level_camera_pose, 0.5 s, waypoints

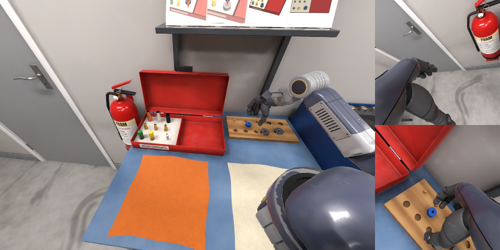R 300 386 474, 0 100 0, -23 0 97, 56, tips 15 11 125, 24 82 126, 6 82 126, -10 40 66, -22 39 59. L -480 175 209, 0 100 0, 41 0 -91, 96, tips 15 12 123, 21 -106 124, 4 -106 125, -13 -107 122, -28 -104 102. Base. Head -24 42. Camera 1352, 0 67 74, 100 0 0
R575596368500600500477500597056t500500500i500500500m500500500r500500500l500500500 L380544302500600500541500409096t500500500i500500500m500500500r500500500l500500500 B500500500 E500500

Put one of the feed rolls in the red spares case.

R591604369500600500477500597056
